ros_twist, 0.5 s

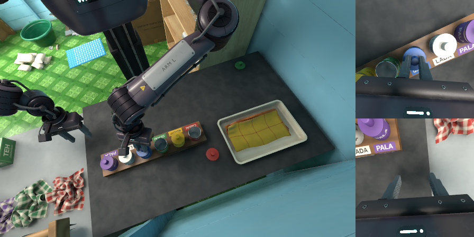R 292 -312 112, 20 -3 -98, -14 -99 0, 60. L 438 -99 97, 20 -14 -97, -56 -83 0, 17. Base. Camera 654 14 693, -41 10 -91, 40 91 -8

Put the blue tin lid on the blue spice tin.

right_twist: {linear: {x: 0.000, y: 0.000, z: 0.000}, angular: {x: 0.00, y: 0.00, z: 0.00}}
right_gripper: {position: 0.060}
left_twist: {linear: {x: 0.000, y: 0.000, z: -0.005}, angular: {x: 0.00, y: 0.00, z: -0.01}}
left_gripper: {position: 0.031}
cmd_vel: {linear: {x: 0.000, y: 0.000}, angular: {z: 0.000}}
